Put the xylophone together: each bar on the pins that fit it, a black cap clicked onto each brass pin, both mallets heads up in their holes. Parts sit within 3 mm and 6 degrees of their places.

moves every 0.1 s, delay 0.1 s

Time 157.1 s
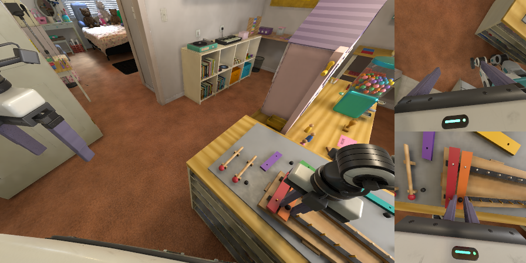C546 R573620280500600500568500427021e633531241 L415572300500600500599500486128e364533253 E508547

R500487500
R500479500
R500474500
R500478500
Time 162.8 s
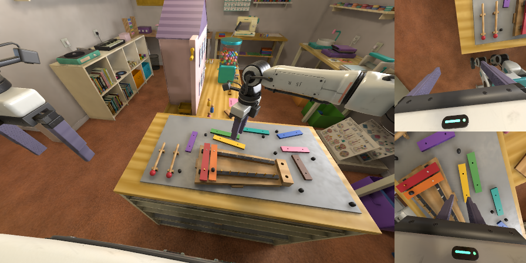C546 R543610350500600500567500574040e589530290 L415572300500600500599500486128e364533253 E508547

R494525515500482500500
R494524513500484500500
R496520509501488500500
R498515505501493500500
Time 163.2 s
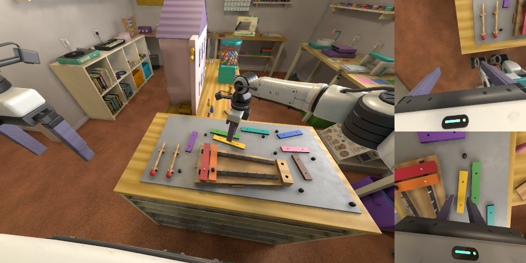C546 R540621356500600499546501589040e580538293 L415572300500600500599500486128e364533253 E508547

R499508502
hold
R500501500
hold
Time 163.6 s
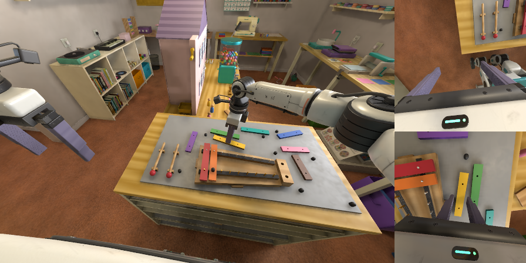C546 R540624357500600500542500591040e578540294 L415572300500600500599500486128e364533253 E508547

R501501500
R502506499
R504512499
R504514499
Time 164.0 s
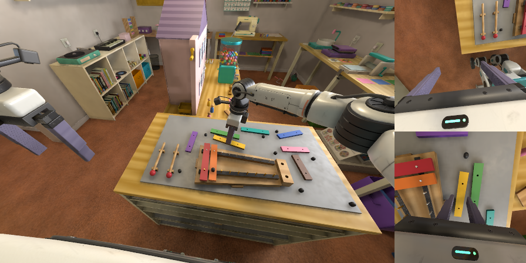C546 R541626356500600500542500591040e578541294 L415572300500600500599500486128e364533253 E508547

R503513500
R501509500
R500503500
hold
